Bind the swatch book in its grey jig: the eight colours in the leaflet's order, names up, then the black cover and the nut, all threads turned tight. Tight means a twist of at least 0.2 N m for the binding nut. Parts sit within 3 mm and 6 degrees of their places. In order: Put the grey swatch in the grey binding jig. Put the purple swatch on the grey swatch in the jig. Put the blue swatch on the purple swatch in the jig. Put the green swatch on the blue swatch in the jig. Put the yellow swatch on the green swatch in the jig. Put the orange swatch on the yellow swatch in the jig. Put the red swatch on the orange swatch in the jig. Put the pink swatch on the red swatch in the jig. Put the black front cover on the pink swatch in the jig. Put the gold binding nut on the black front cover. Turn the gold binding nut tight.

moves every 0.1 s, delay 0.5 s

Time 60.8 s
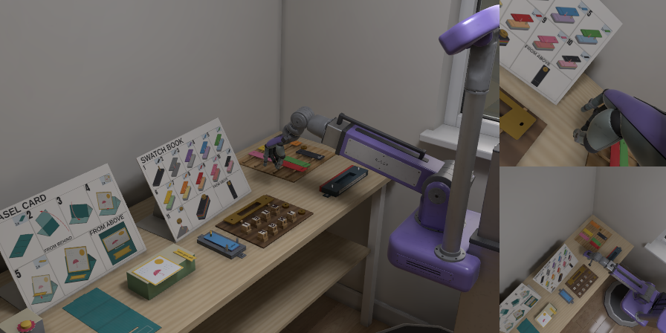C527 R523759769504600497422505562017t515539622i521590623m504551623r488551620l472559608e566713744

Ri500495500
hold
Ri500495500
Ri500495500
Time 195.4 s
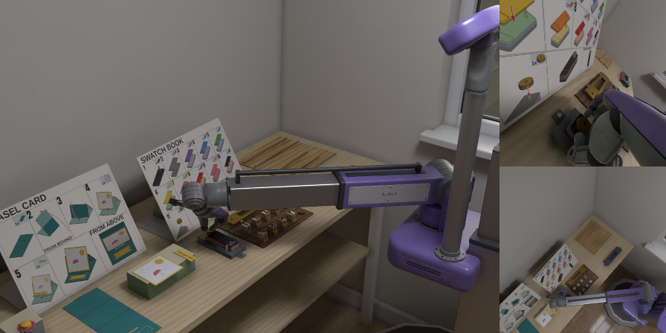C527 R468779685501600501548499588015t517524604i517572605m506536586r491531578l482532569e483730663

R502498501500448500500
R501498501500447501500
R501498501500447501500
R501498501500446501500
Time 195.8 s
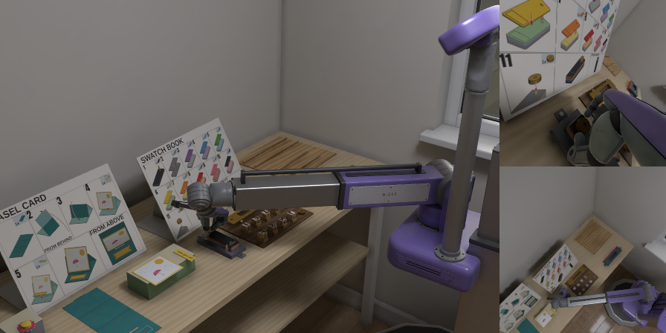C527 R468779685501600501534499594015t517524604i517572605m506536586r491531579l482532570e487730662

R501499501499447501500
R501499501499446501500
R501499501499446501500
R500498502499446502500
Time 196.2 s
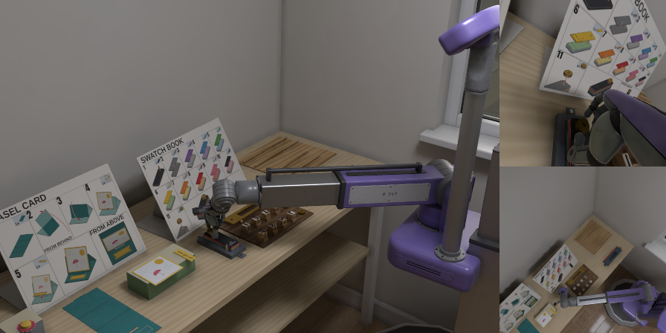C527 R468779686501600500467500594015t517524604i517572605m506536586r491531579l482532570e505729665

R499498502498447501500
R499499502498447501500
R499499501498446501500
R500499500498446500500
